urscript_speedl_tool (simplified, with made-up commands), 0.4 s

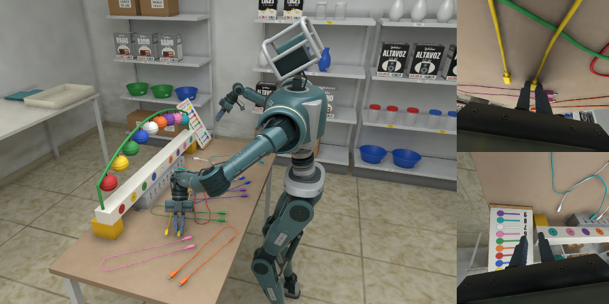R -66 687 1755, -56 82 -4, 7 0 -100, 22. L -203 872 999, -1 82 -58, 100 1 -1, 11. Base. Camera 890, 0 46 89, 100 1 0

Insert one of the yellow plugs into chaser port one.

right: speedl(in_tool([0.000, 0.000, 0.000, 0.00, 0.00, 0.00]), a=5)
right: rq_move(204)
left: speedl(in_tool([-0.012, -0.005, -0.034, 0.03, 0.00, 0.04]), a=5)
left: rq_move(255)
set_base([0.000, 0.000, 0.000])
